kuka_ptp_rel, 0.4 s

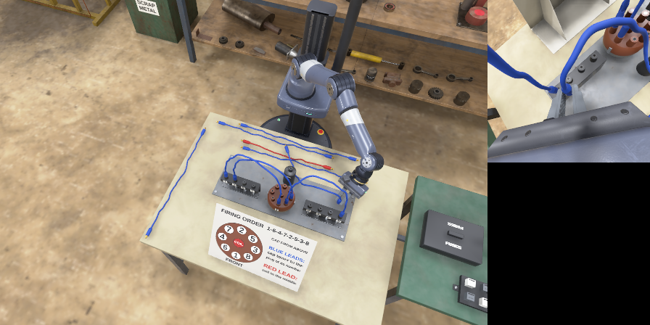R joints -40 65 37 -33 68 76, 664 352 176, 49 -26 -83, -45 -89 1, 15. Torso joints 539. Base. Camera 1329 211 1529, -45 -20 -87, -37 93 -3

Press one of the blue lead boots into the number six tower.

PTP_REL {A1 2.13, A2 2.53, A3 -0.21, A4 -4.67, A5 -6.01, A6 -0.96}
GRIP(0.3)
